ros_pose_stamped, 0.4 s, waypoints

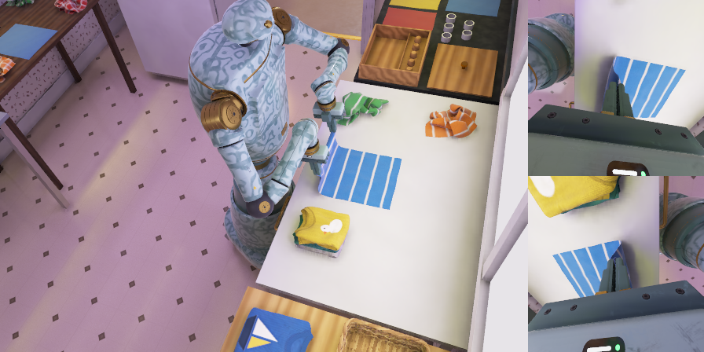R 310 -115 938, 18 -1 -98, -98 1 -18, 3. L 308 104 938, 17 -1 -98, 98 0 17, 2. Base. Camera 642 -1105 2279, -30 54 -79, 93 35 -11
right_pose: {position: {x: 0.3102, y: -0.1149, z: 0.9382}, orientation: {x: -0.699, y: 0.709, z: -0.066, w: 0.060}}
right_gripper: {position: 0.0027}
left_pose: {position: {x: 0.3081, y: 0.1041, z: 0.9382}, orientation: {x: 0.705, y: 0.704, z: 0.058, w: 0.066}}
left_gripper: {position: 0.0022}
base: {forward: 0.0000, left: 0.0000, turn_left: 0.000}

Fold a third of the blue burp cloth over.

right_pose: {position: {x: 0.3292, y: -0.1130, z: 0.9284}, orientation: {x: -0.702, y: 0.712, z: -0.003, w: 0.000}}
right_gripper: {position: 0.0054}
left_pose: {position: {x: 0.3265, y: 0.1070, z: 0.9285}, orientation: {x: 0.707, y: 0.707, z: -0.002, w: 0.002}}
left_gripper: {position: 0.0039}
base: {forward: 0.0000, left: -0.0001, turn_left: 0.000}
